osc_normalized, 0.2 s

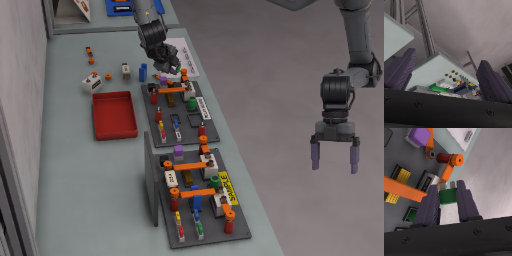R 250 -261 152, -65 -18 -74, -71 -23 67, 28. L 363 505 237, 31 41 -86, -26 90 34, 94. Base. Camera 1332 897 1098, -57 -55 -61, -72 69 5

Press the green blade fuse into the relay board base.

[0.215, 0.236, 0.030, 0.276, 0.026, 0.091, 0.99, 0.000, 0.000, 0.000, 0.000, 0.000, 0.000, -1.00, 0.000, 0.000, 0.000]
